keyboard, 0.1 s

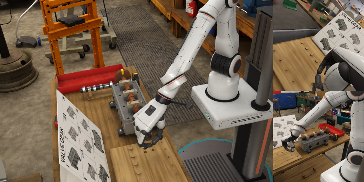R 14 903 929, 0 100 1, -82 0 -57, 0, tips 24 54 155, 26 79 157, 9 61 98, -14 58 88, -31 57 80. Base. Camera 958, -3 56 83, 100 5 0

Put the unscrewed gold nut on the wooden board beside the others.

> d4 f8 s2 e1
